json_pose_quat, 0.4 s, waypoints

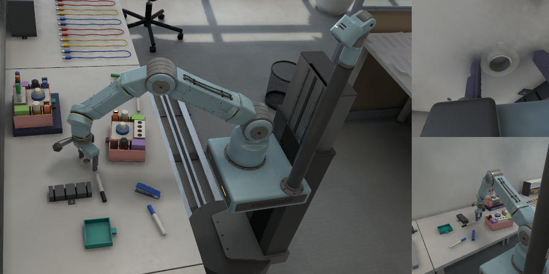R 666 -117 20, 0 0 -100, -50 87 0, 71. Base. Camera 774 1123 1313, -32 -67 -67, -94 28 16
{"arm": {"position": [0.666, -0.117, 0.020], "rotation": [0.001, -0.258, 0.966, 0.000], "gripper": 0.071}, "base": [0.000, 0.000, 0.000]}

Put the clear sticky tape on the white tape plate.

{"arm": {"position": [0.665, -0.116, 0.015], "rotation": [0.002, -0.258, 0.966, 0.000]}}
